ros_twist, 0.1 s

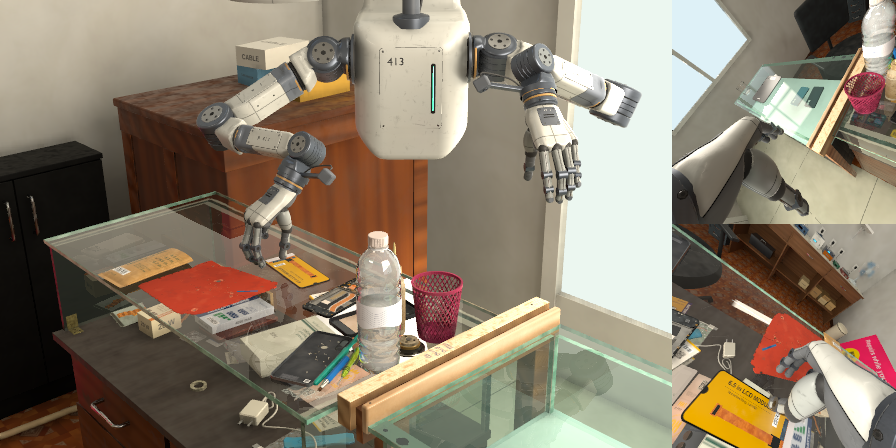R 383 -274 41, 0 1 -100, 62 -79 -1, 37, tips 15 21 125, 25 72 126, 6 74 125, -10 40 66, -22 39 60. L 451 232 214, 0 0 -100, -97 -25 0, 96, tips 15 12 123, 21 -106 124, 4 -106 125, -13 -107 122, -28 -104 102. Camera 1953 12 738, -92 -9 -37, -9 100 -3

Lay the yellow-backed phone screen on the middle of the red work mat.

right_twist: {linear: {x: -0.049, y: 0.113, z: -0.011}, angular: {x: 0.00, y: -0.01, z: -0.07}}
right_gripper: {position: 0.064}
right_thumb: {thumb_x: 0.000, thumb_y: 0.000, thumb_z: 0.000}
right_index: {index_x: 0.001, index_y: 0.028, index_z: -0.004}
right_middle: {middle_x: 0.000, middle_y: 0.000, middle_z: 0.000}
right_ring: {ring_x: 0.000, ring_y: 0.000, ring_z: 0.000}
right_little: {little_x: 0.000, little_y: 0.000, little_z: 0.000}
left_twist: {linear: {x: 0.000, y: 0.000, z: 0.000}, angular: {x: 0.00, y: 0.00, z: 0.00}}
left_gripper: {position: 0.096}
left_thumb: {thumb_x: 0.000, thumb_y: 0.000, thumb_z: 0.000}
left_index: {index_x: 0.000, index_y: 0.000, index_z: 0.000}
left_middle: {middle_x: 0.000, middle_y: 0.000, middle_z: 0.000}
left_ring: {ring_x: 0.000, ring_y: 0.000, ring_z: 0.000}
left_little: {little_x: 0.000, little_y: 0.000, little_z: 0.000}
